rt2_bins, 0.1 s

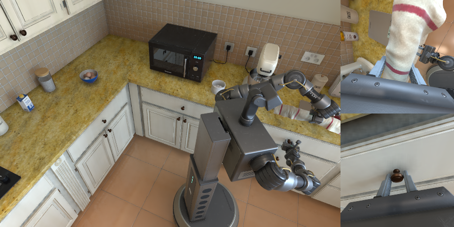R 636 142 59, 55 75 -37, 81 -59 0, 32. L 626 101 386, 32 44 -84, -50 -68 -54, 58. Base. Camera -494 -628 1398, 17 67 -72, 98 -22 2

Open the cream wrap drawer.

0 123 120 128 128 128 128 203 128 128 128 128 128 128 144 128 128 128
